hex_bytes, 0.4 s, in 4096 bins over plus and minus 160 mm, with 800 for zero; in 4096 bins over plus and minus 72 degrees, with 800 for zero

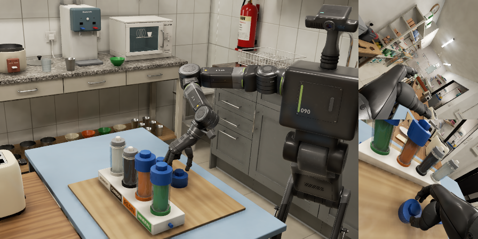R 29 715 1380, 0 100 0, -96 0 -28, 46, tips 15 16 124, 24 77 125, 6 77 125, -10 40 66, -21 39 59. L 497 373 958, -96 -16 22, 21 5 98, 96, tips 15 12 123, 21 -106 124, 4 -106 125, -13 -107 122, -28 -104 102. Base. Camera 1610, 1 35 94, 100 -4 0

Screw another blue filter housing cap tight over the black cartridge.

800807844800800800A708028398018007B48007FF7B3800800800800800800800800800800800800800000800800800800800800800800800800800800800800800800800800
